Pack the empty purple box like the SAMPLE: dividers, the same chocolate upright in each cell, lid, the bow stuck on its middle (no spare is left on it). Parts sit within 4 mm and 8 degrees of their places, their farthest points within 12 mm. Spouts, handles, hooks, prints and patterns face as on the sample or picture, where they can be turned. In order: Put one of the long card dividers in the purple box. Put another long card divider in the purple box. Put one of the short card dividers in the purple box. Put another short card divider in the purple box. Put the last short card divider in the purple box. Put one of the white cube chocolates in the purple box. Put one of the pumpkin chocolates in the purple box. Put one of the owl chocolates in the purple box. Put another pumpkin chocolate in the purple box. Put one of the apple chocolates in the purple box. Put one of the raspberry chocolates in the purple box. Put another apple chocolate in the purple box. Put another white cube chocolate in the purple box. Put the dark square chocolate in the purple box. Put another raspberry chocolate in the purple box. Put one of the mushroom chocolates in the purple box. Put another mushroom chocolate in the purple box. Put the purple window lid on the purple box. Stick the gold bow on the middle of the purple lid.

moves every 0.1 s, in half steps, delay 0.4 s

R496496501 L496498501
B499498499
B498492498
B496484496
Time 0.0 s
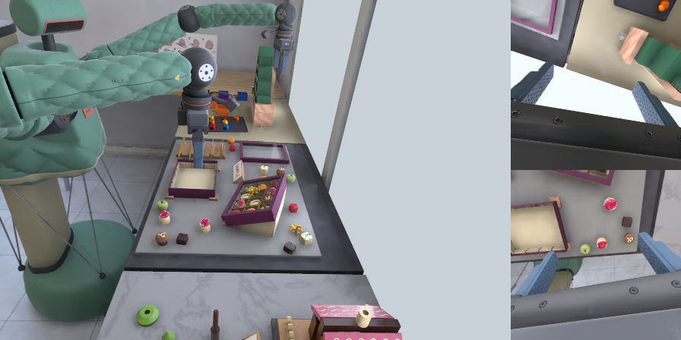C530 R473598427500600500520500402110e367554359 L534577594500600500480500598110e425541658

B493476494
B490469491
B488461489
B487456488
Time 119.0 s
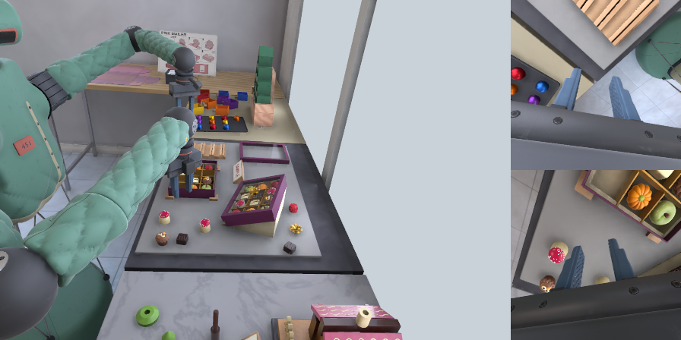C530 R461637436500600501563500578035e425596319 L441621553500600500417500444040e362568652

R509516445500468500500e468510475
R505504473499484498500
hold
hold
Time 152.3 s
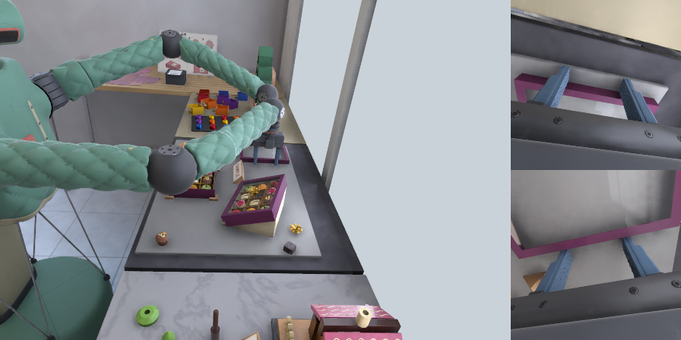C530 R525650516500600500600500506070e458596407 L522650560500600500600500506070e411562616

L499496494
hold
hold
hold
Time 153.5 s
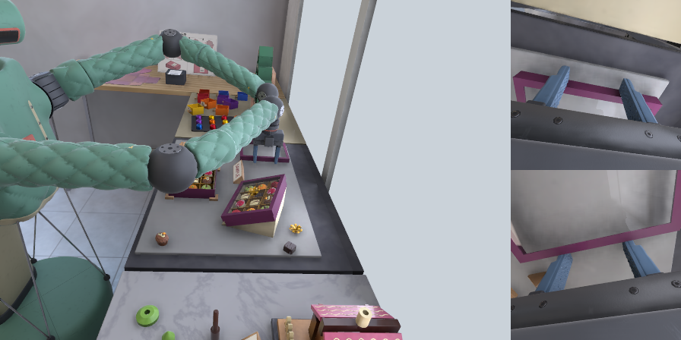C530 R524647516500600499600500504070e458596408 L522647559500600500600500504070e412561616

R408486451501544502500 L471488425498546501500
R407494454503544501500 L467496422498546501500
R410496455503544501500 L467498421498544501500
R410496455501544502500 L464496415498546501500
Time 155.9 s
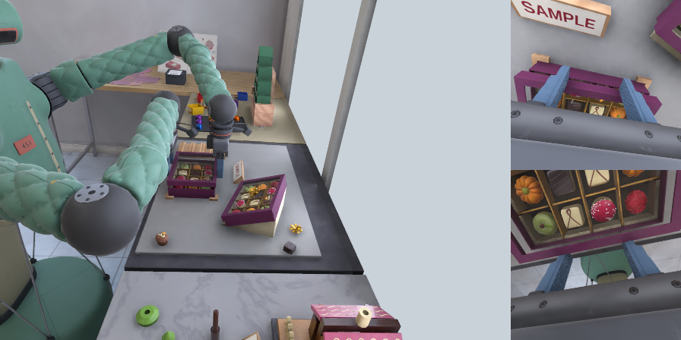C530 R442638475500600500506500400070e444587350 L484638478501600500506500400070e428554588

R503506501 L494508501
R503506501 L493506499
R503506501 L493506499500500500500
R503508501 L493512499
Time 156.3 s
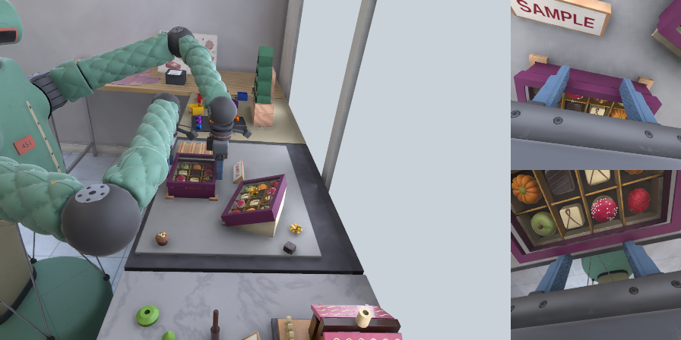C530 R442640475499600500505500400070e444587350 L484640478500600500505500400070e429555587

R503510501 L494512501
R503510501 L494512501
R503508501499500498500 L493510499
R503504501
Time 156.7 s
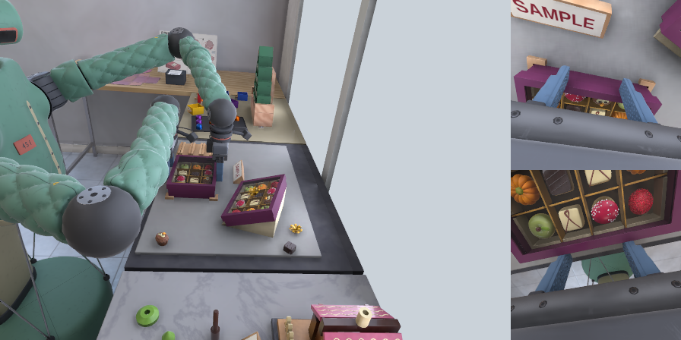C530 R442642475499600500505500400070e445588350 L484642478501600500505500400070e429556588

hold
hold
hold
R498498501 L498500501
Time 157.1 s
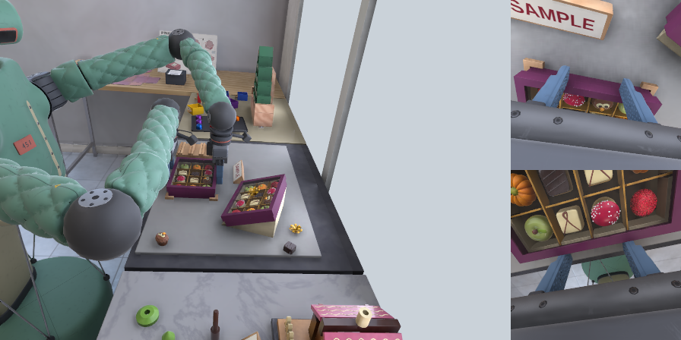C530 R442644475499600500505500400070e445590350 L484644478501600500505500400070e429557587

R494494501 L503496501
R491482500 L503482501
R494466501 L500468500
R498464501 L496464500
R504472500 L491472500
R513484500 L485484501
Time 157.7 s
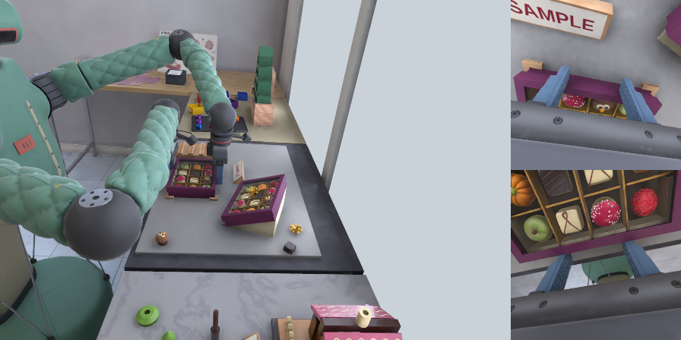C530 R442644475500600500505500400070e445590350 L485644478500600500505500400070e430558587

R519496502 L480496501
R514508502 L485508501
R505514502 L491514500e506510495
R500516500 L494516501
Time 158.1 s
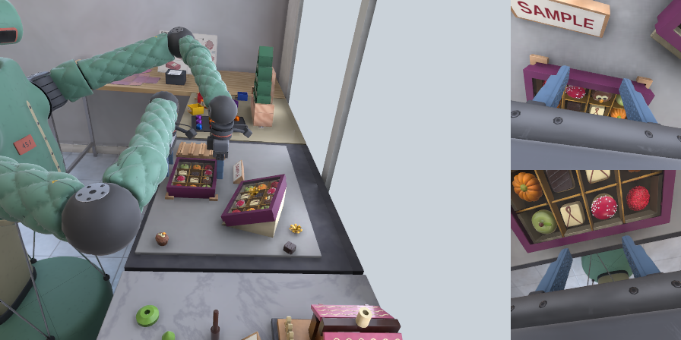C530 R442639475500600500505500400070e445587350 L484639477500600500505500400070e429555588

R498514501e502512499 L496512502
R497512499e501506502 L496512502
R498514501e502514499 L498514501
R498516501e502516499 L498516501
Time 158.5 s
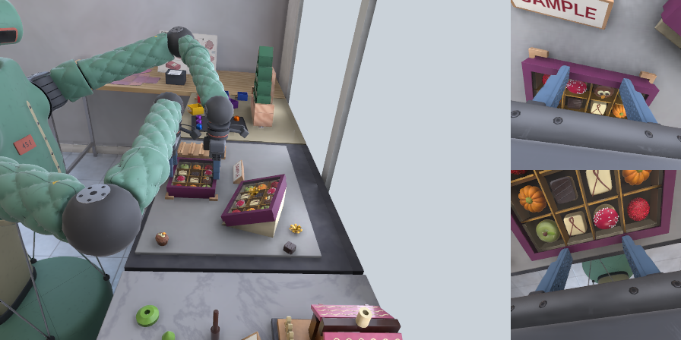C530 R445640475500600500505500400070e445588350 L482640477500600500505500400070e428555588

Re502514499
hold
hold
R498502501 L498502501
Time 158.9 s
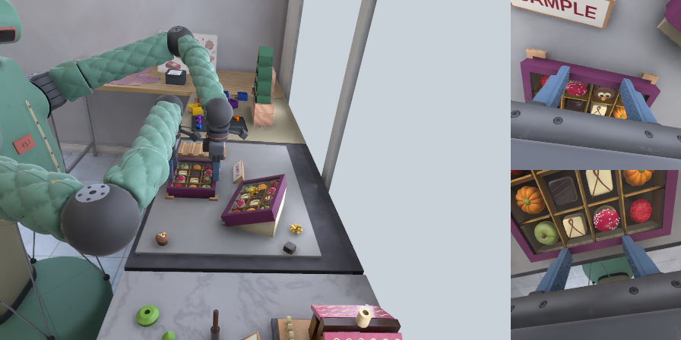C530 R445641475501600500505500400070e445588350 L481641477500600500505500400070e428555588

R497490499501500502477 L497490504
R499476485500502500500 L497474517
R506458466500504500500 L497456535
R516432441500508500500 L493430565
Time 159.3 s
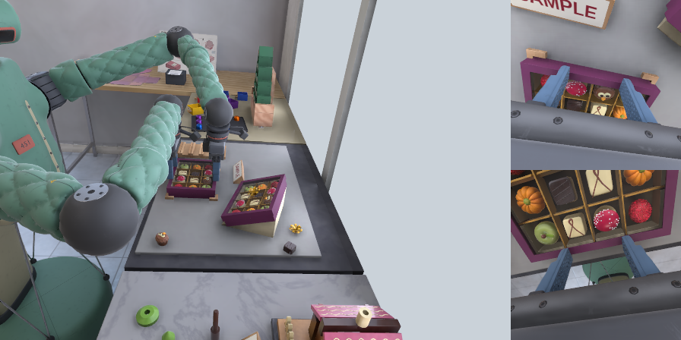C530 R445641475501600500505500400070e445588350 L481641477500600500505500400070e429556588

R531414421500512500500 L492416590
R550410410500514500500 L495420615e441488581
R566420411498514501500 L497440623e440498579
R588438411498518501500 L499464633e437512586
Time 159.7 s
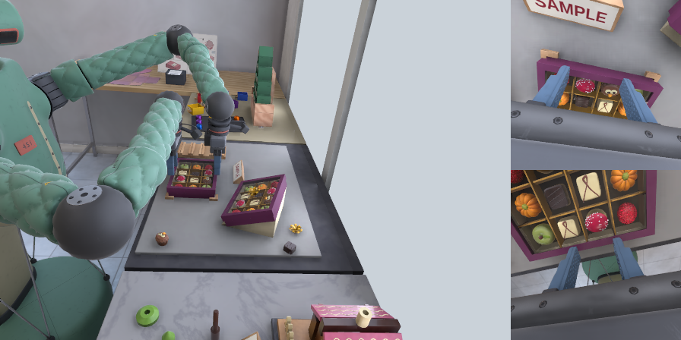C530 R446636471500600500503500400047e443586347 L482636482500600500505500400070e426554591

R601462419500518500500 L498488634e439526582
R613482426499518498500 L498498636e440530578
R623492432499518498500 L497498637e438532574
R625496442497518499500 L495498629e442532565
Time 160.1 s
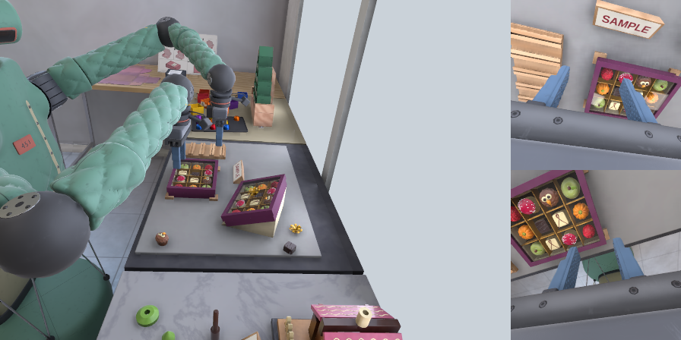C530 R458618452500600500493500400047e433580332 L481621506500600500505500400070e413550608

R629498450499520498500 L495498615e448528554
R630500458499520498500 L497498586
R630500462499518498500e531504541 L498498552
R637500466499518498500e539502554 L498496523
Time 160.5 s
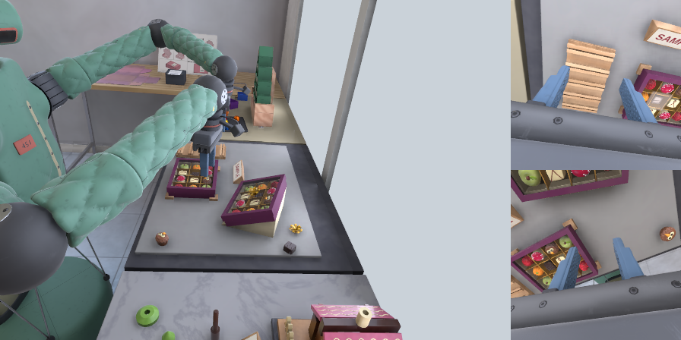C530 R482615437500600500480500402047e428580325 L481621534500600500505500400070e398555626

R635504471499518498500e544504563
R635522476499518498500e548512572
R627540479499518498500e550520578
R607566487499514498500e544534570
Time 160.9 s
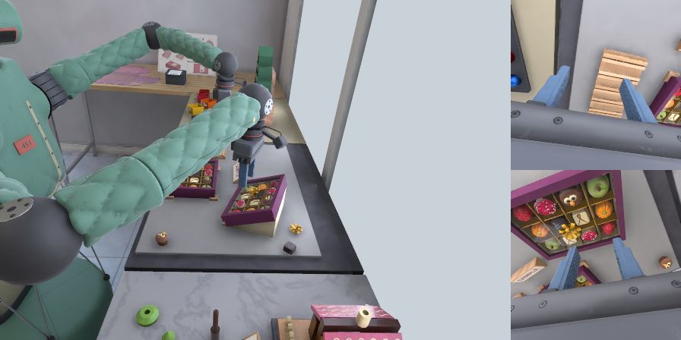C530 R509615428499600500467500406047e431581329 L481621550500600500505500400070e388559636

R580586491498510496500e539542559
R544596495498506496500
R519588498
R503566501
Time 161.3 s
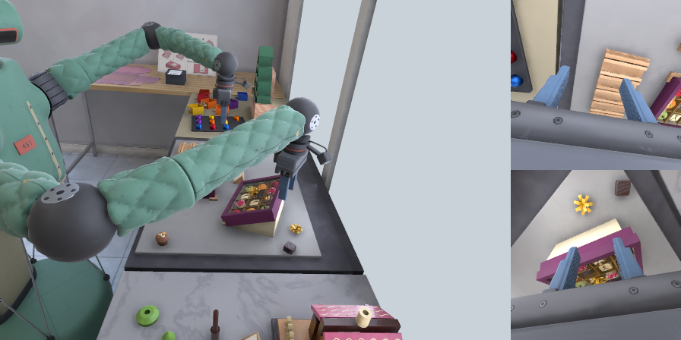C530 R536621423499600500455500411047e439582341 L480621550500600500505500400070e387559636

R499540503 L497496499
R498518501
hold
hold
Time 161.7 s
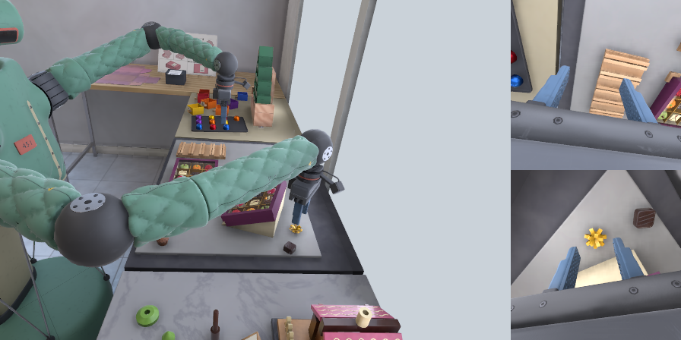C530 R545639422499600499452499412047e443590346 L480621550500600500505500400070e387559636

hold
hold
R497498499
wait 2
R496506500502502499500
R494516501
R495524498
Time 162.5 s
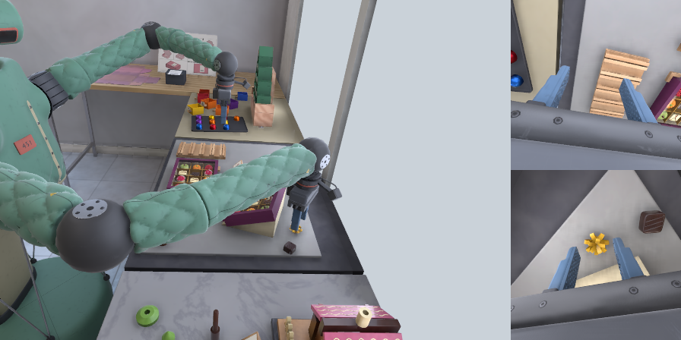C530 R545643422500600499452499412047e443593346 L480621550500600500505500400070e387559636

R497522499e510514515
R497516499e510508517
hold
R497500499
hold
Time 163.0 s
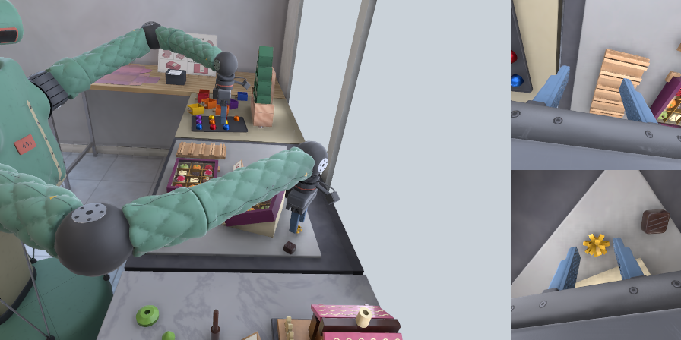C530 R545646422500600500451500413047e443595345 L480621550500600500505500400070e387559636

R496498497500500500488
hold
R499498498
hold
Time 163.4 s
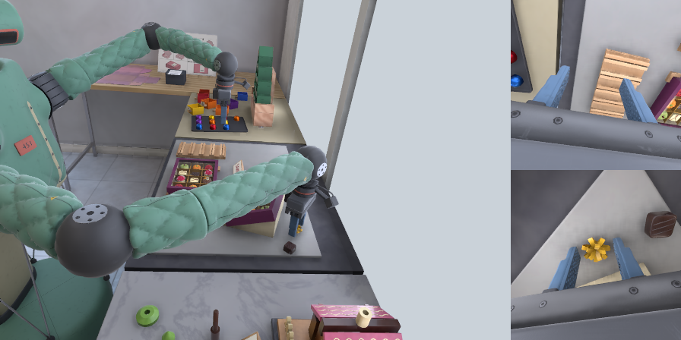C530 R545649423500600500451500413047e443595345 L480621550500600500505500400070e387559636

hold
hold
R497482499
R497462499
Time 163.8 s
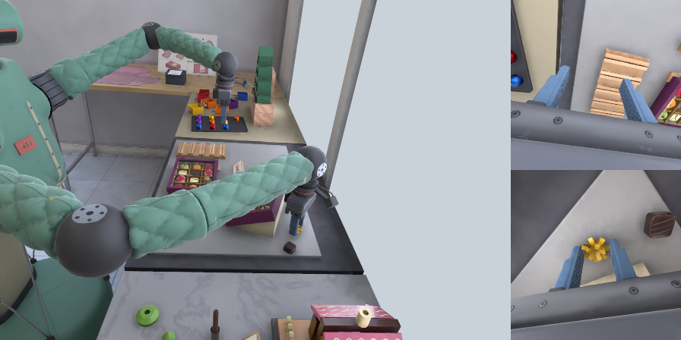C530 R544649422500600500451500413036e443595345 L480621550500600500505500400070e387559636

R497426499
R497400499
R493386503e506456522
R480390509500502500500e505454520
R457418527500506500500e500470509
